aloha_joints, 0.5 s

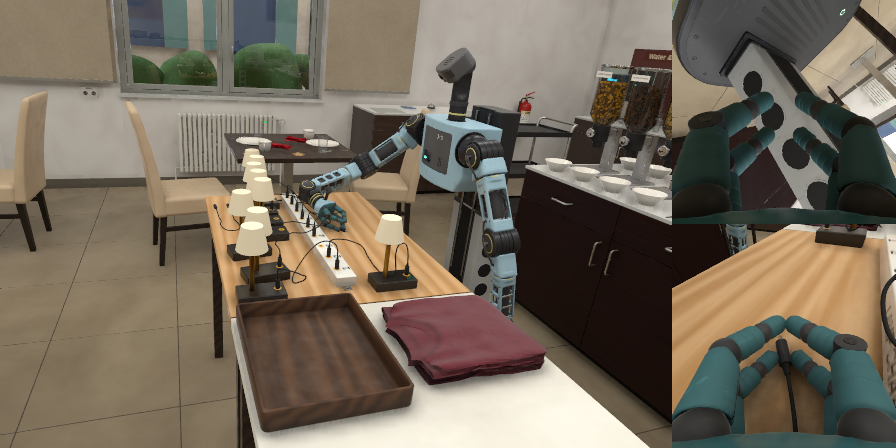R joints 40 27 -50 63 118 -88 -11, 436 -49 827, -41 85 -32, 90 43 1, 0, tips 19 -6 132, 19 9 131, -19 14 132, -19 -13 132. L joints -6 33 -97 33 7 50 -146, -26 223 473, -10 -77 -63, 66 -53 53, 17, tips 19 17 131, 19 -17 131, -19 -16 131, -19 17 131. Torso joints 666. Base. Camera 966 1540 1465, -29 -89 -36, -96 28 7
[-0.097, 0.583, -1.698, 0.583, 0.116, 0.878, -2.547, 0.15, 0.019, 0.017, 0.131, 0.019, -0.017, 0.131, -0.019, -0.016, 0.131, -0.019, 0.017, 0.131, 0.703, 0.470, -0.880, 1.100, 2.061, -1.532, -0.184, 0.00, 0.019, -0.006, 0.132, 0.019, 0.009, 0.131, -0.019, 0.014, 0.132, -0.019, -0.013, 0.132, 0.666, 0.000, 0.000, 0.000]

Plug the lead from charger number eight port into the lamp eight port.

[-0.098, 0.578, -1.698, 0.574, 0.116, 0.882, -2.547, 0.16, 0.019, 0.016, 0.131, 0.019, -0.017, 0.131, -0.019, -0.017, 0.131, -0.019, 0.017, 0.131, 0.719, 0.519, -0.884, 1.197, 2.092, -1.519, -0.110, 0.04, 0.019, -0.010, 0.131, 0.019, 0.010, 0.131, -0.019, 0.008, 0.130, -0.019, -0.008, 0.131, 0.667, 0.000, 0.000, 0.000]
